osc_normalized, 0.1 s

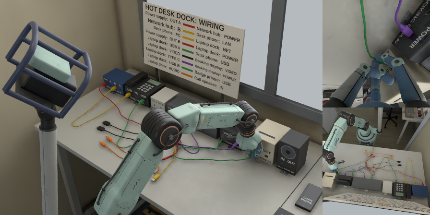R 617 -165 45, 27 0 -96, 96 0 27, 14, tips 0 29 102, 9 2 146, -8 1 145. Base. Camera -501 -759 1179, 59 56 -58, 65 -76 -7

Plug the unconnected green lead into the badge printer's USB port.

[-0.034, -0.001, -0.002, 0.000, 0.000, 0.000, 0.38, 0.000, 0.000, 0.000, 0.000, 0.000, 0.000, 0.000, 0.000, 0.000, 0.000, 0.000, 0.000]
